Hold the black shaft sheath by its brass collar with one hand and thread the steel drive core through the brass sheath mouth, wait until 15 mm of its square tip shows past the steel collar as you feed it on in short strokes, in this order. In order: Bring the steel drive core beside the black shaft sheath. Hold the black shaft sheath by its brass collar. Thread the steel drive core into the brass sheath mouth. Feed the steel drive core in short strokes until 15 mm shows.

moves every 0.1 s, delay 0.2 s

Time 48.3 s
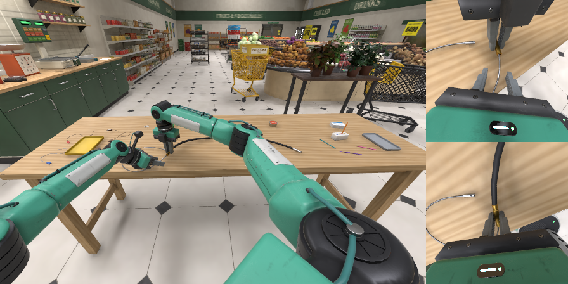C533 R446622415500600500596500472011e528577371 L436626399551565557574500433042e404574275

L491502493
hold
L500498498500501500500
hold
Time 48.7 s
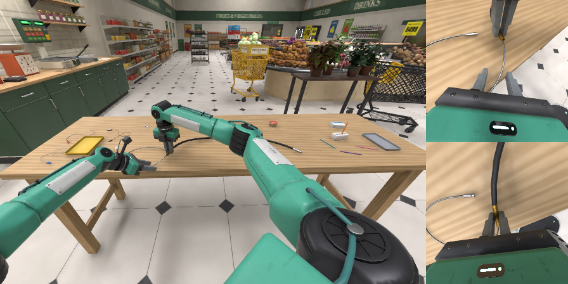C533 R446622415500600500596500472011e528577371 L430628396555563555570500429042e401577273

hold
L501498495500500500460
L501497492500500500460
L500497493501500500471
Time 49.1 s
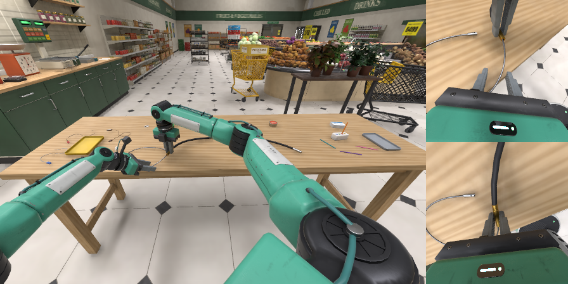C533 R446622415500600500596500472011e528577371 L430628396556563554570500428040e401577273

L503497498500499500500
L513496506498495501500
L524492515497491503500
L529490522496489504500
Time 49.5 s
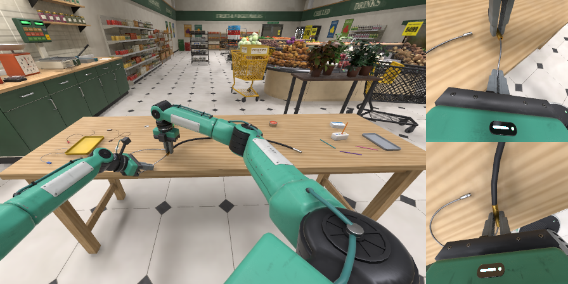C533 R446622415500600500596500472011e529577371 L431627395555563555571500429003e400575273

L525490524496488504500
L517493517497491503500
L508496508499495502539
hold
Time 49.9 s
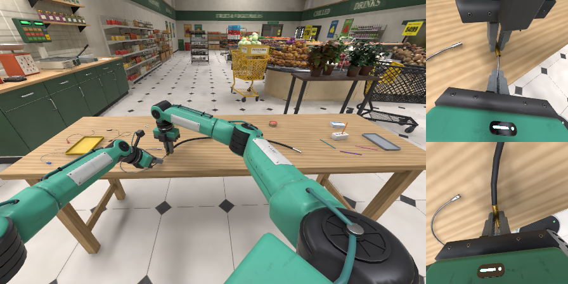C533 R446622415500600500596500472011e528577371 L441624404543569558580500441003e413570280

L499499495
L493501487501504499500
L487502480502509498500e479506490
L481504476503512497500e476511487
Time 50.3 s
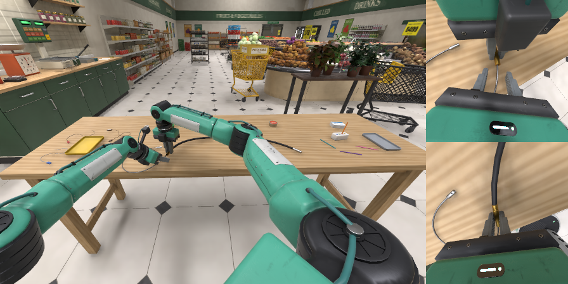C533 R446622415500600500596500472011e528577371 L442624405541569559582500442042e412570280

L480504476503513497500e481514489
L481505480502511498500
L484504485502509498500
L492502491
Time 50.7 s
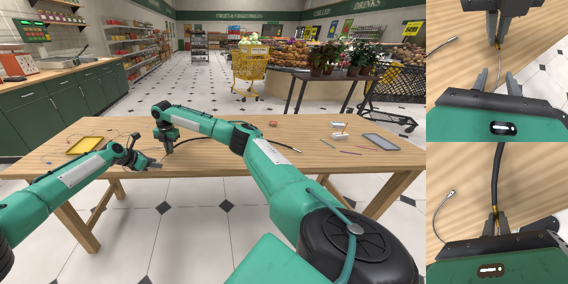C533 R446622415500600500596500472011e528577371 L434626397553566553571500430042e402574274

hold
L500498498500501500500
L500498498
hold
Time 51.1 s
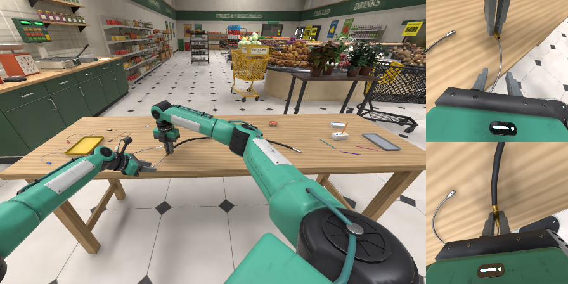C533 R446622415500600500596500472011e528577371 L431628394557564551567500426042e401576274

L500499497500499500460
L500498495500499500460
L500497493500500500469
hold
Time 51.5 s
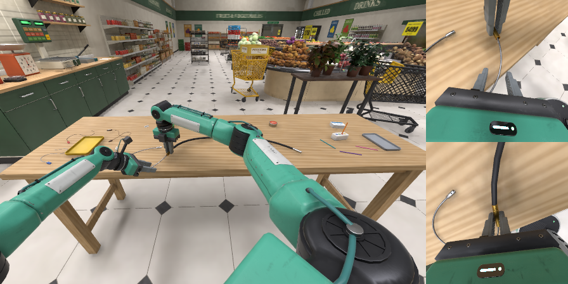C533 R446622415500600500596500472011e528577371 L431628394557564551567500426021e400576273

L502498498500499501500
L512495508499493502500
L522491518498486503500
L527490526497483503500
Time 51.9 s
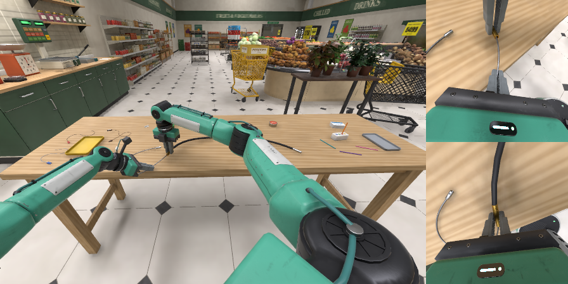C533 R446622415500600500596500472011e529577371 L432627393556565552568500426003e400574273

L523491527496483503500
L515493520498487502500
L507496509499493502539
hold
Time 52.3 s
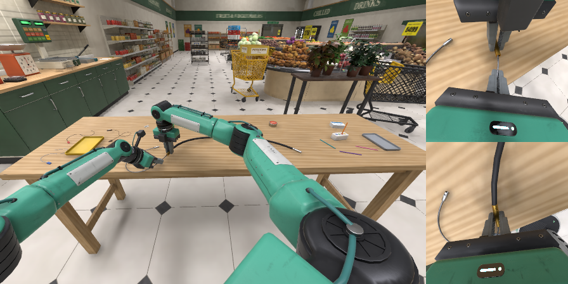C533 R446622415500600500596500472011e528577371 L441624404541570559583499444003e412569280

L499498496501501500500
L494500487502506499500
L488502478502512498500e478509490
L483504474503516497500e477515488
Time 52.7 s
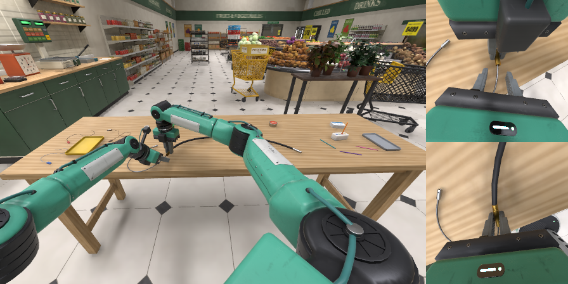C533 R446622415500600500596500472011e528577371 L442624405539570560584500445042e411569279

L481504475504518497500e483520489
L482504479503516497500
L485504483502513497500
L492502490
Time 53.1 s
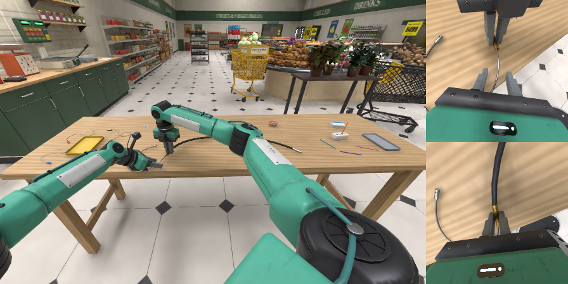C533 R446622415500600500596500472011e528577371 L434626395555565552568500427042e402574274

L498500495501503499500
hold
hold
L499498497500500501460
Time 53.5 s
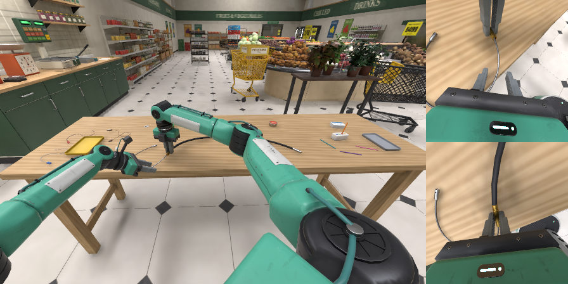C533 R446622415500600500596500472011e528577371 L432627393560564548563500422042e402577274

L498498497500500501460
L498498497500499500471
L501498499500498500500
L511495508498492501500
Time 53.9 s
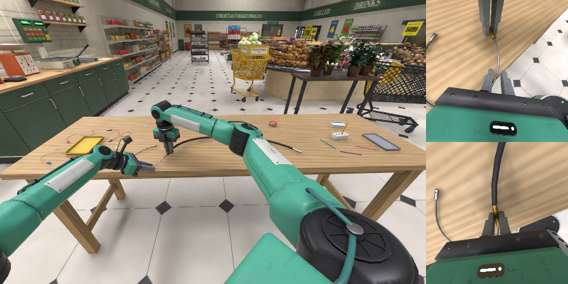C533 R446622415500600500596500472011e528577371 L431627393560564548563501422003e401576274

L522491518497485503500
L527490525497481504500
L524491527497481503500
L515493520497485502500
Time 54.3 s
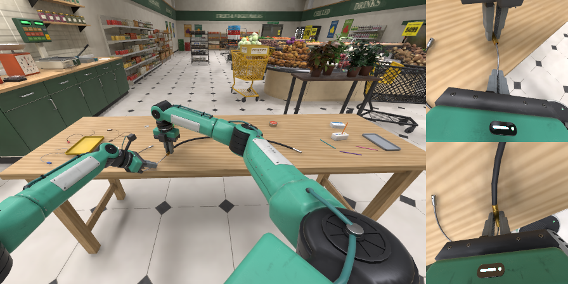C533 R446622415500600500596500472011e528577371 L438625400548568555576500435003e406571277

L506495509499491502539
L501497501500496501500e510496505
L499499495500500500500
L494500487501506499500
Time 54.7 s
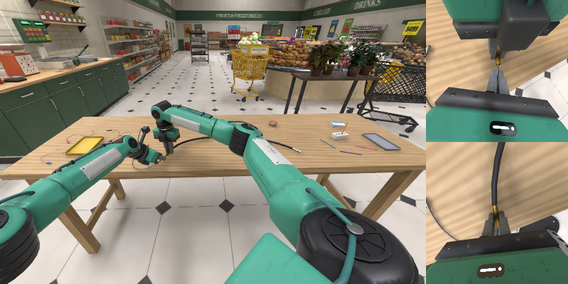C533 R446622415500600500596500472011e528577371 L442623406538571560584500446016e414568281

L488503479503512498500
L483505475504516497500
L481505474504518496500
L482505478503516497500
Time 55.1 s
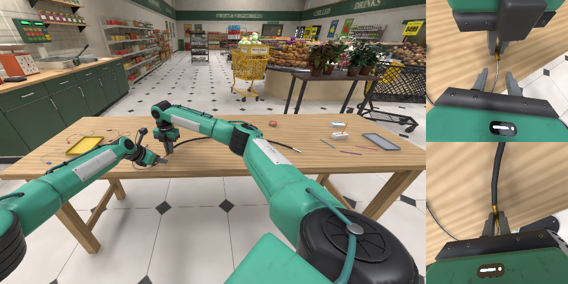C533 R446622415500600500596500472011e528577371 L438625400548568556576500435042e405570277

L485504484502513497460
L492501490501508498460
L496500494500503500471
hold
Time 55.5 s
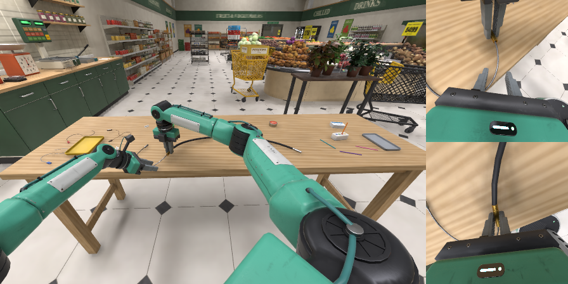C533 R446622415500600500596500472011e528577371 L432627394560564548563500423019e402577274

L501498499500498500500
L511495508499492501500
L522491517497485503500e515485509
L527490525497481504500e528481518
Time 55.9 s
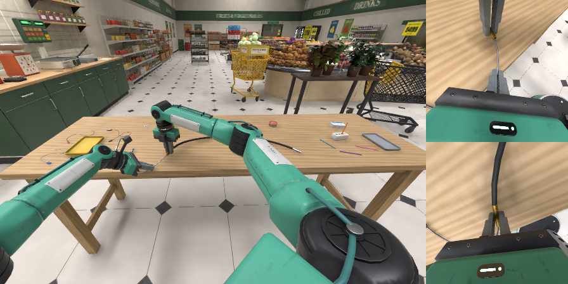C533 R446622415500600500596500472011e528577371 L432627394559564549564500423003e402576274

L523492527497481504500
L515494520498485503500
L506495509499490502540
L500497500500495501500
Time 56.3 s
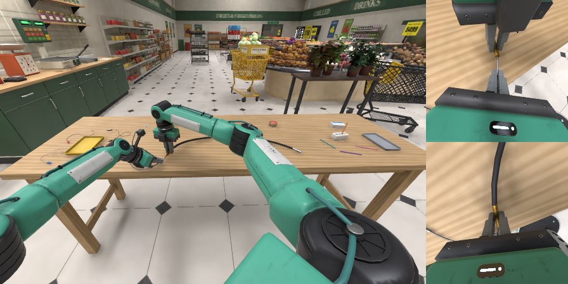C533 R446622415500600500596500472011e528577371 L442624404542570558581500441003e413568280

L498499495500499500500
L494501487501506499500
L489503479502513497500
L483505475503517497500
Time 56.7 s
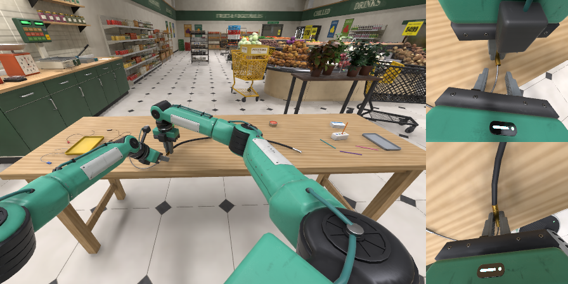C533 R446622415500600500596500472011e528577371 L442623405538570560584500446043e411567280

L481505474504518497500
L483504479504516497500
L485504484502512497500
L492502491501507498500
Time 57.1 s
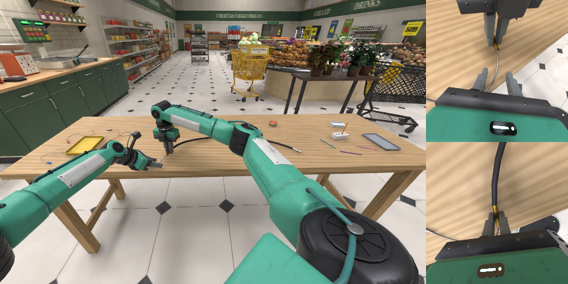C533 R446622415500600500596500472011e528577371 L435626396554566552569500428043e402575274

hold
hold
L499499499500500500460
L498501500500500500460
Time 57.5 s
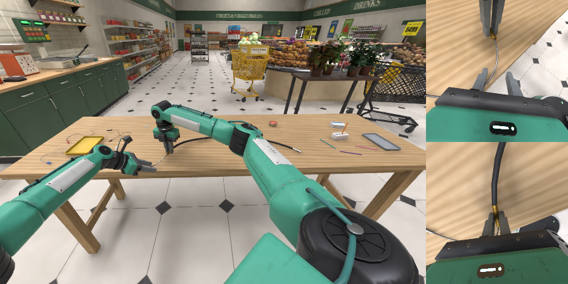C533 R446622415500600500596500472011e528577371 L432627393560564548563500422043e402577274

L500501500500500500460
L502499500500499501500
L511494506499494502500e509492506
L521490514498489502500e516486511
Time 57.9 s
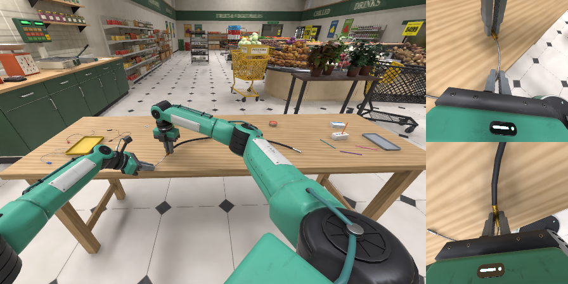C533 R446622415500600500596500472011e528577371 L432627394560564548563500422003e404578275

L527487522497486503500
L523490525497486503500
L514492518498490503500
L507496508500494502539
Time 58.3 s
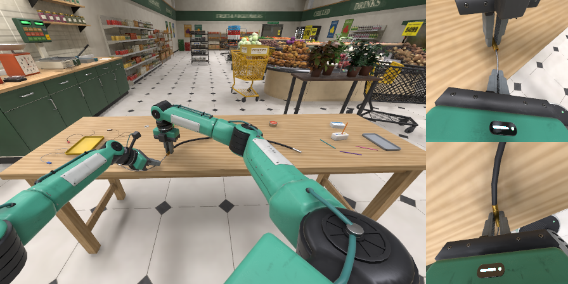C533 R446622415500600500596500472011e528577371 L440624402550568554574499432003e414572280

L501497501
hold
L500498497500500500500
hold
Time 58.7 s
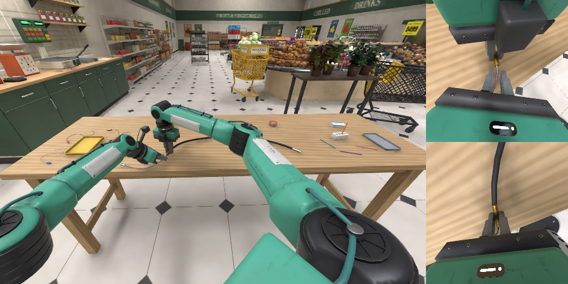C533 R446622415500600500596500472011e528577371 L442623406544569557579500438038e418571282

hold
hold
hold
hold
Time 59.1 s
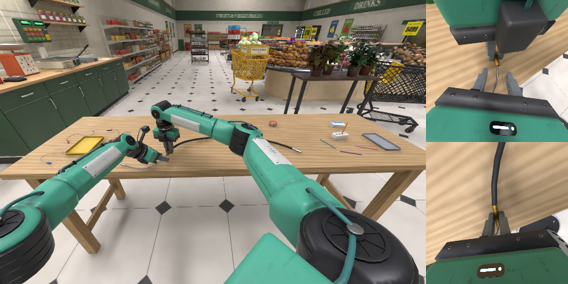C533 R446622415500600500596500472011e528577371 L442623406544569557579500438042e418571282

hold
L500499496
hold
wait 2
L494501490501502499500
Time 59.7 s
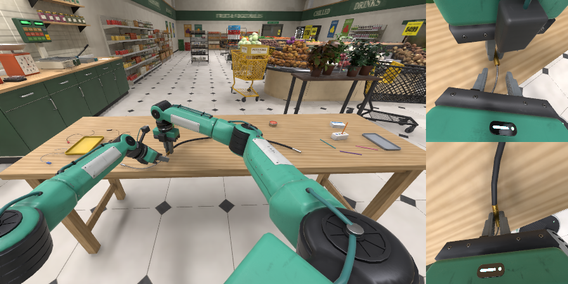C533 R446622415500600500596500472011e528577371 L442623406544569557579500438042e417571282

L488504482502504498500
L481506479503505498500
L481507481502505498500
L483507485502505498500
